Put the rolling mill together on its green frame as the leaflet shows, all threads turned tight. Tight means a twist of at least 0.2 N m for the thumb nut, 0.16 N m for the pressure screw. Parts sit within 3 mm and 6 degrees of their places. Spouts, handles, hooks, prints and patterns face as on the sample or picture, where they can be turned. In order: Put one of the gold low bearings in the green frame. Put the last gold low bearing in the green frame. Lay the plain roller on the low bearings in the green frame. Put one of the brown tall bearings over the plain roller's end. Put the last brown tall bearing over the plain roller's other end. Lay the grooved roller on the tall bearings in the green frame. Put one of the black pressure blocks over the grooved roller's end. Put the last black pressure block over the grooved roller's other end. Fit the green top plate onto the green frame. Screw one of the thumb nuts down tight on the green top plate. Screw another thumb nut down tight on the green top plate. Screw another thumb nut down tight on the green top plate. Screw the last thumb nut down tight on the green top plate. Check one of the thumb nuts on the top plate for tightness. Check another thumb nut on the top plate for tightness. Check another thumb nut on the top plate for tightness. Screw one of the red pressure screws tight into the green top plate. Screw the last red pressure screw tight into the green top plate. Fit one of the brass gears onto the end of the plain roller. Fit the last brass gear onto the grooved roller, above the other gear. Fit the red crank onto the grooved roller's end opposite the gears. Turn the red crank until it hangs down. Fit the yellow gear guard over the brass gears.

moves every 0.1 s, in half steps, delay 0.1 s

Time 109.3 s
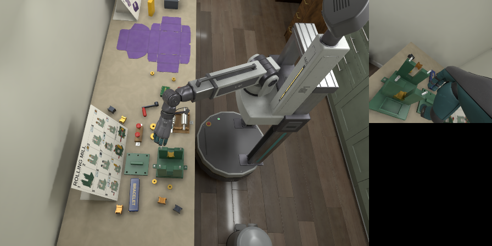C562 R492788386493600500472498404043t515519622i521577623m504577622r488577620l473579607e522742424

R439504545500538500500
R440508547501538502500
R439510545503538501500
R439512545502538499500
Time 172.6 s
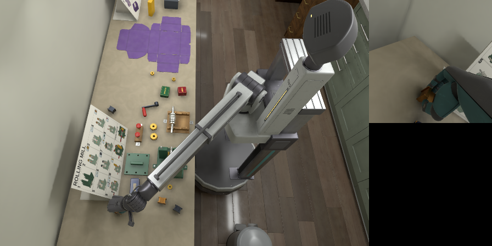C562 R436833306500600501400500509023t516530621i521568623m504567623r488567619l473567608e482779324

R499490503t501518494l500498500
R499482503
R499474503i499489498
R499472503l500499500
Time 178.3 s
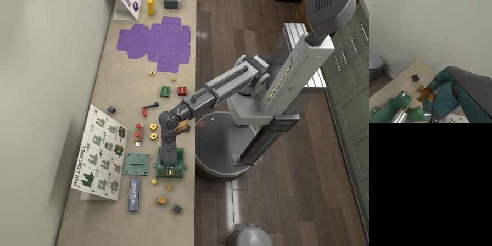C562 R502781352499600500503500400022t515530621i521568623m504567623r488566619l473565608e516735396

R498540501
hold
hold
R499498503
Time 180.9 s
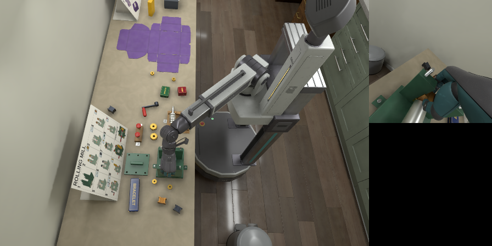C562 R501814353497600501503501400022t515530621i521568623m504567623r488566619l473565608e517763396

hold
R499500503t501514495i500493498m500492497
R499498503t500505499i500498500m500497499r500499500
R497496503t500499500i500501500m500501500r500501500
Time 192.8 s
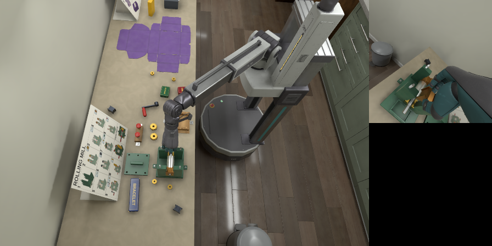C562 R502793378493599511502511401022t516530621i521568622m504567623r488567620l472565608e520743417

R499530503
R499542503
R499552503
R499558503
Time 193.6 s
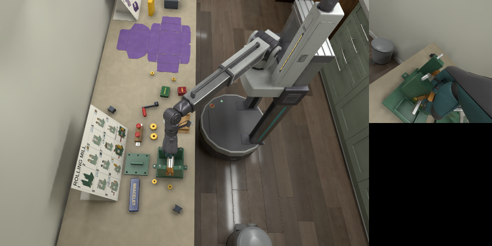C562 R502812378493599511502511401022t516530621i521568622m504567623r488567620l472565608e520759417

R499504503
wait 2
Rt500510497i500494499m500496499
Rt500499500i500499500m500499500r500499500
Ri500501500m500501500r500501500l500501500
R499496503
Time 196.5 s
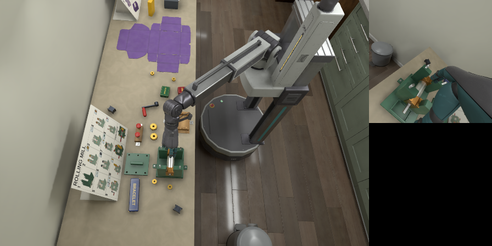C562 R502793378493599511502511401093t515490622i524603619m506605623r491533584l481533575e520742417

R497490505500506500500t500506500i500496502m500495500
R499482509498512501500t500509500i500493502m500491500
R499476523498522501500t500510500i500491503m500490500r500500498
R498476539499530503500t500510500i500491502m500489500
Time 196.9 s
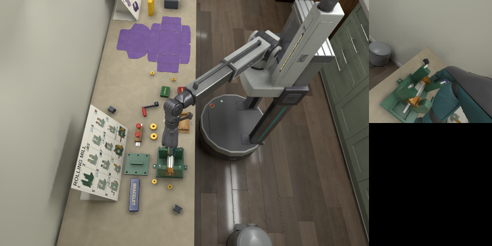C562 R502791378493599511498511401089t515496622i524599620m506600623r491531579l482532571e521741418

R498482551499536503500t500511500i500492502m500489500
R497492560499536503500t500510500i500492501m500490500
R495500563499538503500t500505500i500492501m500496500
R498506564499538503500t500499500i500495500m500497500
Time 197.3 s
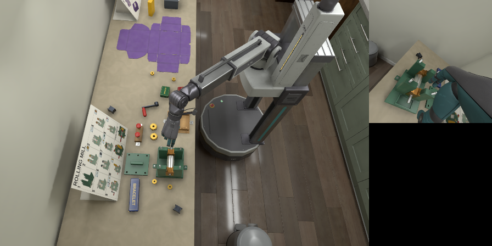C562 R502787388495599511473509404064t515509622i524589623m506586623r491531579l482532571e527738427

R498510564499538503500t500499500i500497500
R498512564499538504500t500501500
R497514562501538504500t500501500m500498500
R497516562501538504500t501509499i500496500m500495499r500499497l501500499
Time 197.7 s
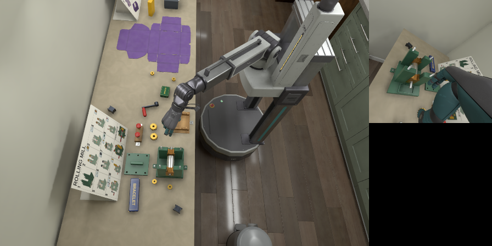C562 R502789401495599511447507415059t515510622i524583623m506584623r491531579l482532571e535741438

R497520562501538502500t500501500i500501500m500499500r500500499l500501500
R497522562501536504500i500501500m500501500
R496526558501536504500t500498500
R497530556501538504500t500499500
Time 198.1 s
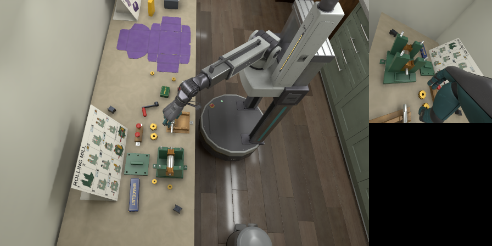C562 R502793414496599512426506433054t515513622i524583623m506582623r491531578l482532570e541745445

R497532554501538504500m500501500
R496534552503538501500
R497542549503538501500
R498546545503538503500
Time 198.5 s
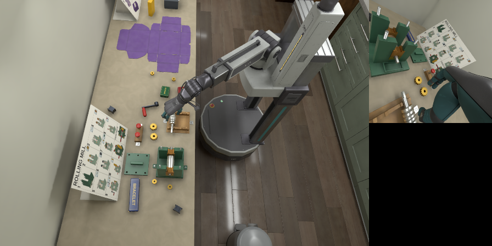C562 R502800426498599514410504457056t515512622i524583623m506583623r491532578l482533570e545751450

R497550537503538503500
R497554528503538503500
R499556521503536503500
R499554515503534501500
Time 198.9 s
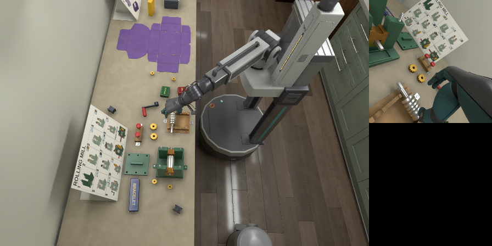C562 R502811434500599515401502484056t515512622i524583623m506583623r491532578l482533570e548760450

R497540509503526501500
R497528505501516502500
R499512504500508500500
R499504503
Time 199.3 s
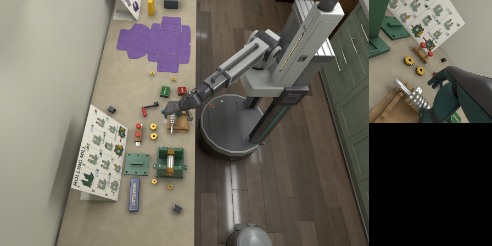C562 R502820436501599516400501503056t515512622i524583623m506583623r491532578l482533570e548768447

hold
hold
hold
R499508503
R499520503501500502500
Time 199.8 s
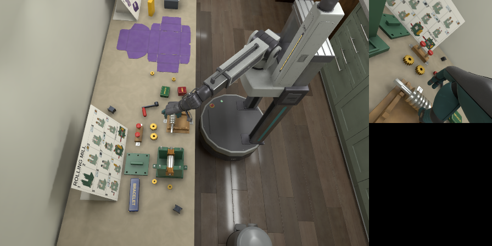C562 R502820436502599517400501504056t515512622i524583623m506583623r491532578l482533570e547768447

R499534503
R499544503501500502500t500502500m500498500
R499548504t500505500i500497500m500496500
R497542505t500504500m500496500
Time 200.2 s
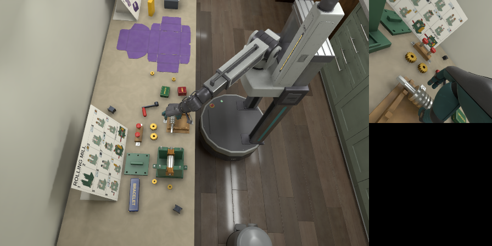C562 R502827436501599517400500504056t515512622i524583623m506583623r491532578l482533570e548774447

R497530505i500497500
R499516504t500501500i500501500m500498500
Rt501514497i499494500m500492498r500499497l501499498
R499502503t500499500i500499500m500499500r500500499l501500501
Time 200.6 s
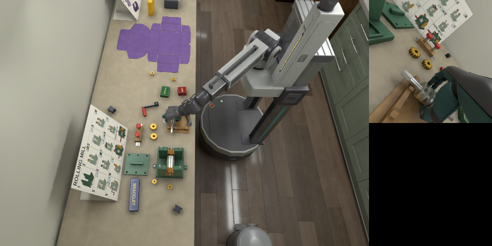C562 R502834436500599517400500504048t515516622i524580623m506579623r491532578l482533570e548780447

Rt500502500i500499500m500497500r500500499l501500500
Rt501514497i500494500m500493499r500499497l501500498
Rt503531490i499484498m499483495r500499496l501499496
Rt504537485i498480496m499481493r500499496l502499496
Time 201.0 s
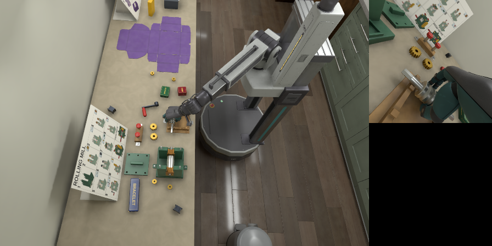C562 R502834437500599517400500504039t516520622i523577623m506573622r491531577l482532569e548780447

Rr500499496l502500496
Rt504538483i499484496m499480493r500499496l501500496
R496496501i499485496r500499496l501499496
R496492501m500480493r500499496l500499496
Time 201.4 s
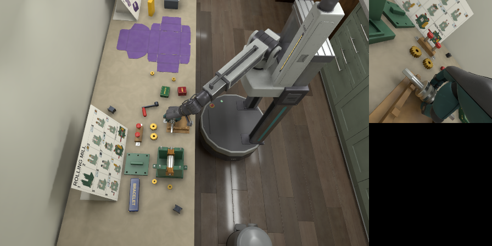C562 R502834437500599517400500504031t516523622i523569622m506570622r492530572l483531563e548780447

R496486501r500499496l500500497
R496472501r500499496l500500498
R496460501r500500496l501501498
R499464503
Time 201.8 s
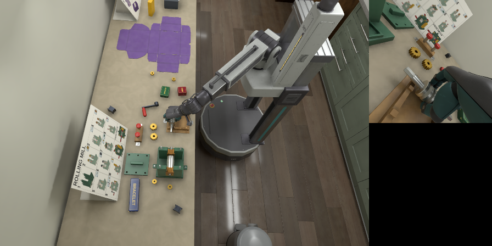C562 R502832436500599517400500504031t517523622i523569622m507570623r492529568l483531559e548778447

R498466501m499479491r500500497
R498478501
Rt502537483r500500497
hold
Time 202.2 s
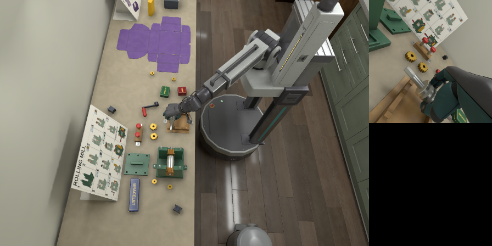C562 R502826436500599517400500504031t517524622i523569622m507570623r492529565l484531557e548773447

hold
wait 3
R501496502
hold
hold
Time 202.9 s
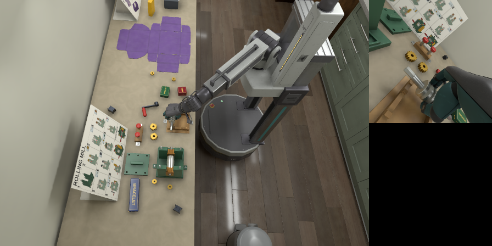C562 R502827436500599517400500504031t517524622i523569622m507570623r492529565l484531556e548774447

hold
R498476501
R497454499
R498424492
R496404487
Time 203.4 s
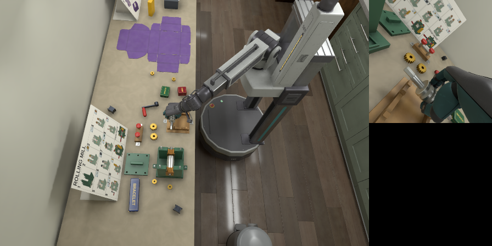C562 R502823436500599517400500504031t517524622i523569622m507570623r492529565l484531556e548770447

R493390477
R491388471
R489390468
R489398468
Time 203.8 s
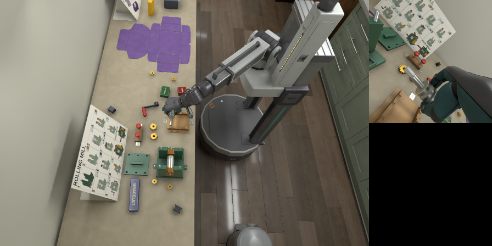C562 R501801431500599517400500504031t517524622i523569622m507570623r492529565l484531556e547753443

R492420475
R495446485
R496472493t501538483i499486497
R497488499
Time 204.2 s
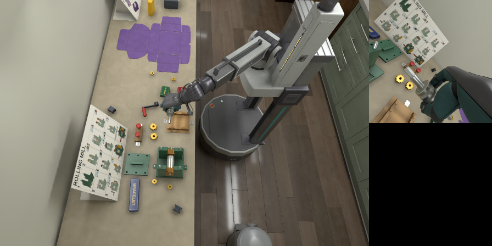C562 R499785426501599517400500504031t517524622i523569622m507570623r492529565l484531556e545739437

hold
Rm498478490
hold
B500506500
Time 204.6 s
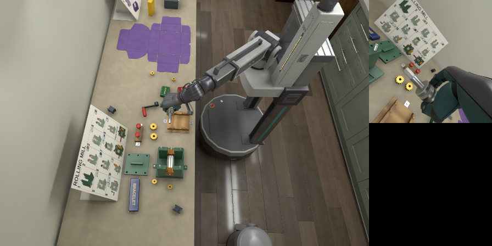C562 R499784425501599517400500504031t516524622i524569623m508570623r492529565l484531556e545738437

B499516500
B498528500
B498537500
R499498496 B498545500
